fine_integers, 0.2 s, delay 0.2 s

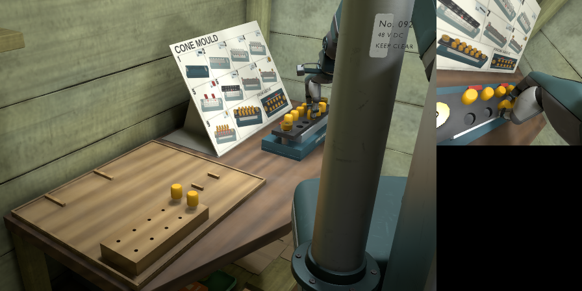R 684 114 86, 0 0 -100, 99 16 0, 8, tips 15 31 124, 16 62 125, 6 45 63. Base. Camera -421 262 515, 89 8 -44, 10 -100 1
68399,11391,8645,20394,23894,-19,787,1540,3070,12402,1566,6243,12540,623,4470,6305,0,0,0

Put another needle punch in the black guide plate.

68407,11396,8567,20394,23910,-19,1159,1542,2721,12404,1569,6581,12538,618,4419,6369,0,4,-2
